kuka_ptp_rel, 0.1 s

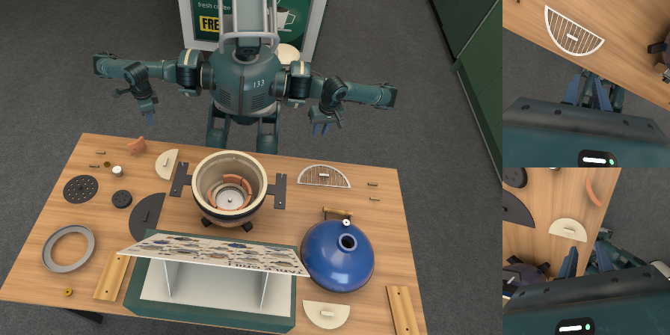R joints 112 87 -76 134 -62 114 -65, 258 -331 976, 0 0 -100, -88 -47 0, 32. L joints 120 80 -78 133 -56 114 -104, 257 303 1001, 1 0 -100, 25 -97 1, 24. Torso joints 257. Base. Camera 1034 78 1879, -56 -1 -83, -10 99 5

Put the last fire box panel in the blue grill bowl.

R: PTP_REL {A1 -0.83, A2 1.38, A3 -0.02, A4 0.17, A5 -1.26, A6 -0.56, A7 6.04}
